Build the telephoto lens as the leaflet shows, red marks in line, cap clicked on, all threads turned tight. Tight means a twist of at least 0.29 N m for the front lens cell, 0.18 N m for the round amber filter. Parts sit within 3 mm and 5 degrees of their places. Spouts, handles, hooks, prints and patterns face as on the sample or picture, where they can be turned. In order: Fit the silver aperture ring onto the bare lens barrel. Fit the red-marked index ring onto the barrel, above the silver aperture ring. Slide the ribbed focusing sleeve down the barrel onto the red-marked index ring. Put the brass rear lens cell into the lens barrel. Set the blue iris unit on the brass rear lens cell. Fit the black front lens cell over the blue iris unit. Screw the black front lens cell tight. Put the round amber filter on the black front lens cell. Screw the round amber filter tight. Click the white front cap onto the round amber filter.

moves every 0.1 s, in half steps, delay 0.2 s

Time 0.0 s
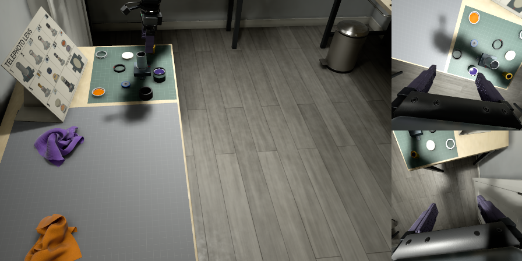C546 R388665683504599488400503491094e385578761 L460691547489599495479503598094e474645638

hold
B500502501
B499506502
B498512503
B498518505
B497524508
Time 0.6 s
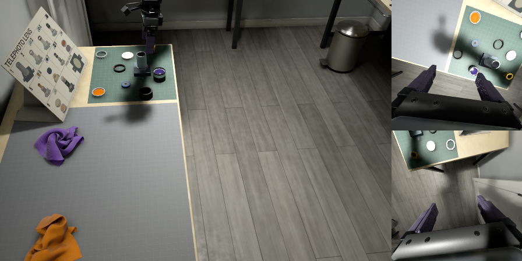C546 R388665681504599488400503491094e385578760 L461691545489599495478503598094e475645637

B496530510
B495535511
B494540512
B494545514
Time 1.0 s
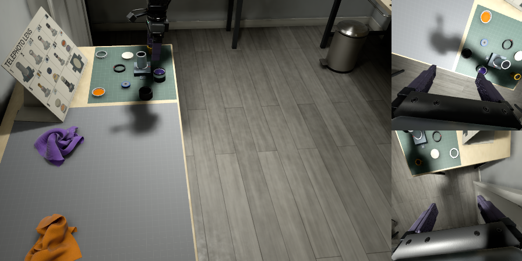C546 R392665667504599488401503488094e386578747 L468691533489599494476503597094e479645626

B493549515
B492553516
B492556518
B491560519
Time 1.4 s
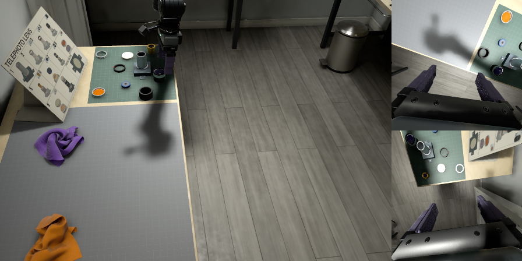C546 R399665642504599489401503484094e389578724 L481691512489599494472503596094e487645607

B491563520
B490566521
B490568521
B490569521
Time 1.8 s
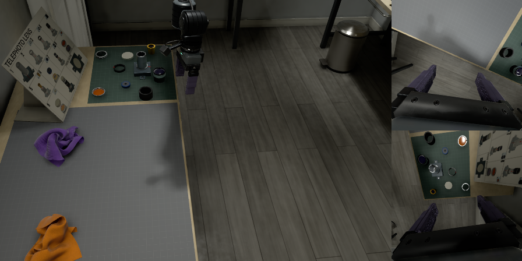C546 R410665610505599489403503478094e395578692 L500691485490599493466503594094e500645581

B490570522
B489570522
B489570522
B490570522
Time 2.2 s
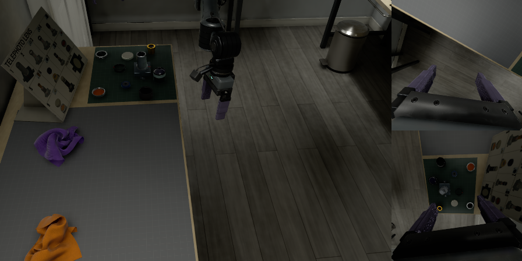C546 R424665575506599489404503471094e404578656 L522691456490599493460503591094e516645552

B490569522
B490567521
B490566520
B491563520
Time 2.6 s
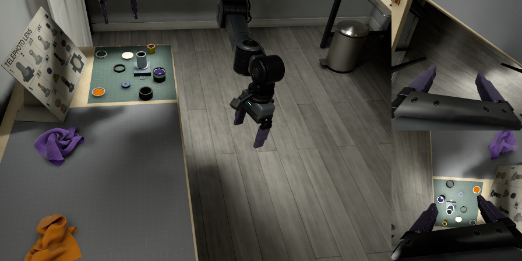C546 R441665540507599490406503465094e416578620 L547691429491599492453503588094e534645524

B491560519
B491557518
B492553517
B493549515
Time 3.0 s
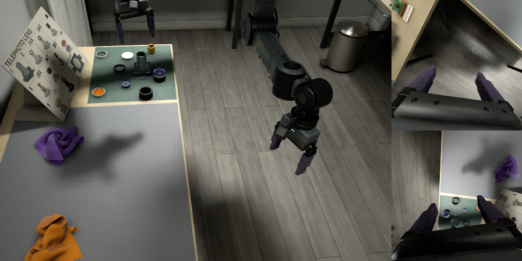C546 R459665511507599490409503459094e428578588 L571691406491599491448503585094e553645500

B494545514
B495540513
B495534511
B496529509
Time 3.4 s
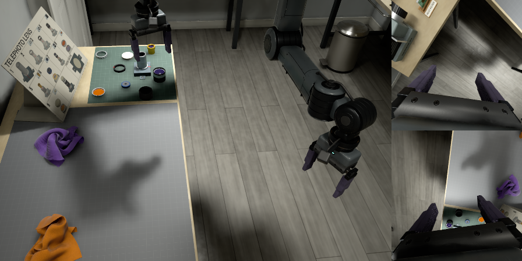C546 R472665491508599491411503455094e440578563 L589691391492599491445503583094e569645481

B497524507
B498518505
B498512504
B499506502
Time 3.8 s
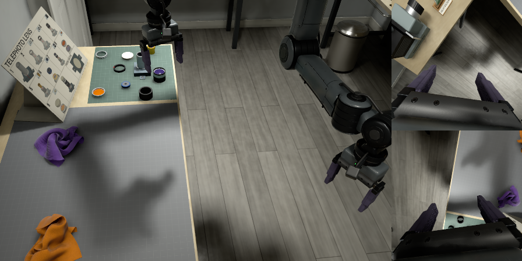C546 R482665477508599491412503453094e447578549 L602691380492599491442503581094e578645471

hold
hold
hold
hold
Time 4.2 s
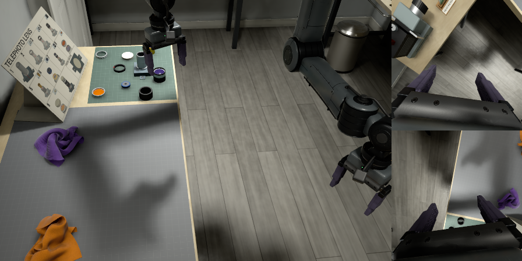C546 R483665475508599491412503452094e449578545 L604691379492599491442503581094e581645468

hold
R500508500e500508500 L500508500e500508500
R500520500e500520500 L500520500e500520500
R500532500e500532500 L500532500e500534500
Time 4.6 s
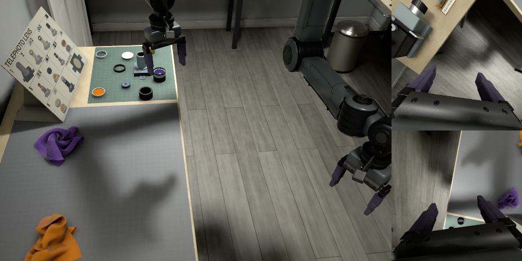C546 R483665475508599491412503452094e449578545 L604691379492599491442503581094e581645468

R500544500e500542500 L500544500e498540499
R500552500e502548501 L500552500e496542500
R500550500e502546501 L500550500e496540500
R500542500e500542500 L500542500e500540500
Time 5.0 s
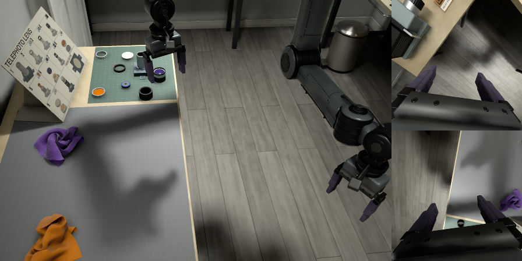C546 R483674475508599491412503452094e449585545 L604700379492599491441503581094e580651468

R500538500e500540500 L500538500e502540501
R500538500e500538500 L500538500e502540501
R500538500e500538500 L500538500e500540500
R500538500e500540500 L500538500e500540500
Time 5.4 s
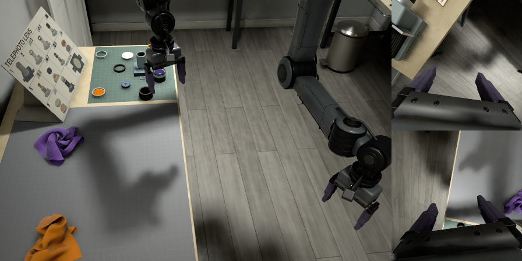C546 R483684475508599491412503452094e449595545 L604710379492599491441503581094e580660468

R500538500e500540500 L500538500e500540500
R500540500e500540500 L500540500e500540500
R500538500e500538500 L500538500e502540501
R500530500e498534499 L500530500e504540500
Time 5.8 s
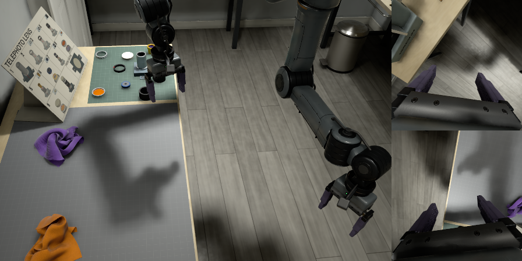C546 R483693475508599491412503452094e449604545 L604719379492599491442503581094e580669468

R500518500e498522499 L500516500e506530500
hold
hold
R500500500
